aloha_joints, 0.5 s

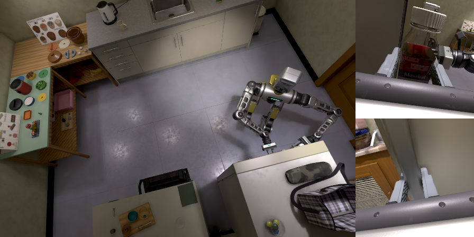R joints 86 11 -108 89 -12 -45 -71, 586 124 84, 82 56 -12, 57 -82 0, 25. L joints -17 72 12 121 -32 14 -75, 470 264 148, 77 -64 0, -64 -77 0, 55. Torso joints 222. Base. Camera 1038 -346 1795, -29 -24 -93, -36 92 -13
[-0.299, 1.261, 0.204, 2.114, -0.560, 0.245, -1.310, 0.50, 1.508, 0.184, -1.876, 1.546, -0.206, -0.780, -1.242, 0.23, 0.222, 0.000, 0.000, 0.000]

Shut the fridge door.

[-0.300, 1.261, 0.207, 2.115, -0.560, 0.245, -1.310, 0.40, 1.508, 0.184, -1.876, 1.547, -0.206, -0.781, -1.242, 0.55, 0.222, 0.000, 0.000, 0.000]
